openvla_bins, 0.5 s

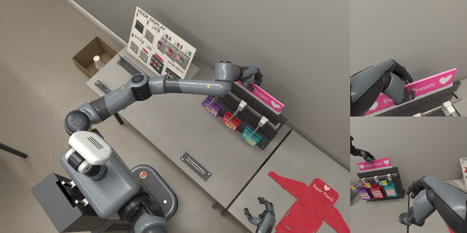R 319 363 1218, -31 -38 87, 85 -52 7, 53, tips 16 12 124, 27 82 125, 6 82 125, -13 40 66. L 343 -134 1306, 39 56 73, -64 74 -22, 21, tips 16 -28 124, 25 -66 125, 6 -65 124, -13 -40 65. Base. Camera 1584, -5 -34 -94

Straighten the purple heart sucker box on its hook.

128 128 128 128 128 128 142 128 128 128 128 128 128 128 128 128 128 128 128 98 114 99 128 128 128 87 129 133 128 128 123 128 128 124 128 128 128 128 128 128 128
